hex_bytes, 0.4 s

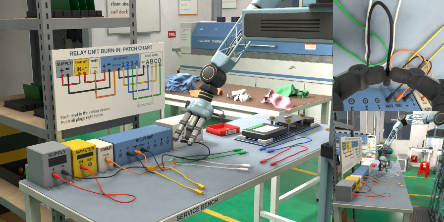R 82 484 1688, -37 90 -23, -25 -33 -91, 4, tips 0 -16 158, 30 106 172, 0 12 160, -30 94 176. Base. Camera 571, 0 21 98, 100 1 0

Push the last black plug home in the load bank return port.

6FA33E7B294B625CCAFFF800800800800800800800800800800800800800800800
